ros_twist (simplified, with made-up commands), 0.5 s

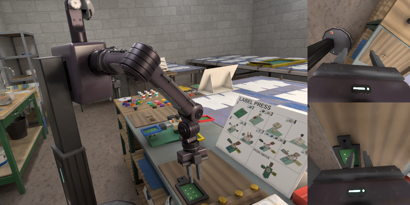R 183 -556 40, -7 -16 -98, 92 -39 0, 27. L 356 287 212, 0 0 -100, 100 5 0, 70. Base. Camera -350 -961 575, 63 72 -29, 73 -67 -9

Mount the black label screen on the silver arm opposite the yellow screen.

right_twist: {linear: {x: 0.000, y: 0.001, z: -0.027}, angular: {x: 0.00, y: 0.00, z: 0.00}}
right_gripper: {position: 0.027}
left_twist: {linear: {x: 0.000, y: 0.000, z: 0.000}, angular: {x: 0.00, y: 0.00, z: 0.00}}
left_gripper: {position: 0.070}
cmd_vel: {linear: {x: 0.000, y: 0.000}, angular: {z: 0.000}}
